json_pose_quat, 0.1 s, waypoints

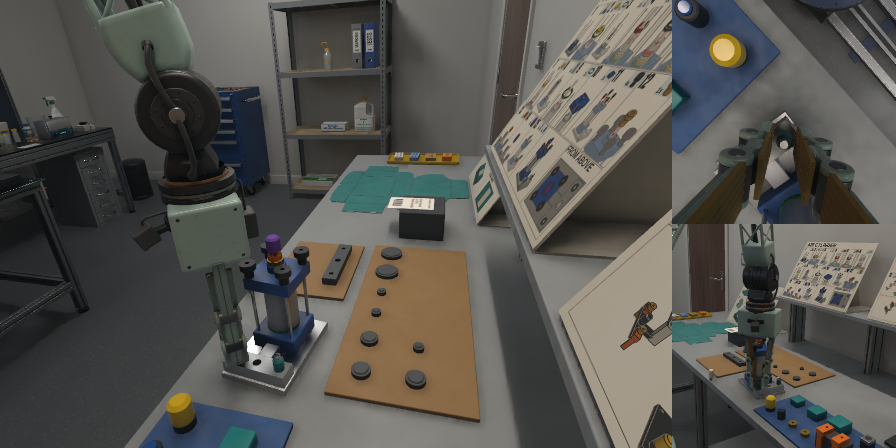R 572 88 858, 0 0 -100, -31 95 0, 24. Camera 707 -368 1248, 6 91 -42, 99 -9 -5
{"arm": {"position": [0.572, 0.088, 0.858], "rotation": [0.001, -0.159, 0.987, 0.000], "gripper": 0.024}}

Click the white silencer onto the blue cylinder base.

{"arm": {"position": [0.572, 0.089, 0.889], "rotation": [0.001, -0.158, 0.987, -0.002]}}
